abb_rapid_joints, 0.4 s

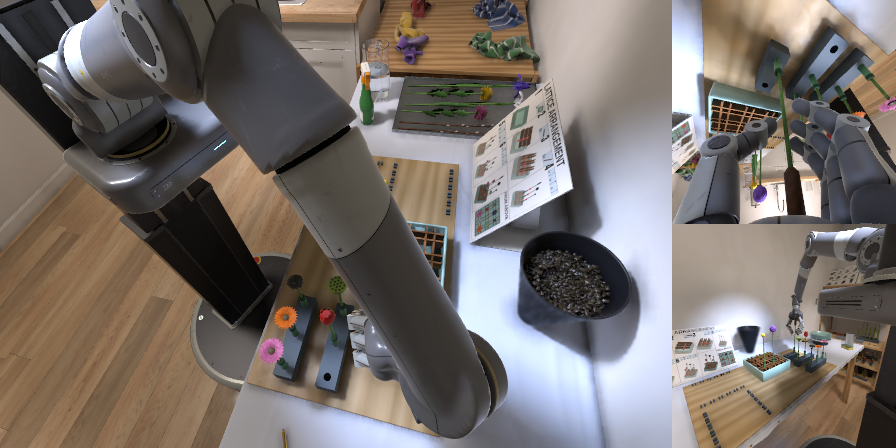R joints -2 61 -9 79 -3 85 93, 577 28 221, -45 25 -86, -66 -74 13, 16, tips 0 -21 176, 30 18 178, 0 18 178, -30 19 178. Torso joints 927. Base. Camera 682 -148 835, -42 42 -80, 79 60 -10
MoveAbsJ [-2.1,60.8,-8.9,78.7,-3.1,84.9,92.5], vmax, fine, tool0;
g_MoveTo 16.1;
Set_thumb [0.0,-21.4,175.9];
Set_index [30.3,18.3,178.3];
Set_middle [0.0,18.1,178.3];
Set_ring [-30.3,18.9,177.9];
Set_torso [927.0];
Set_base [0.0,0.0,0.0];

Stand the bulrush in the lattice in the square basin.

g_MoveTo 0.9;
Set_thumb [0.0,-13.8,175.9];
Set_index [30.3,9.3,178.4];
Set_middle [0.0,9.1,178.4];
Set_ring [-30.3,11.9,177.9];
Set_base [0.1,0.0,0.0];
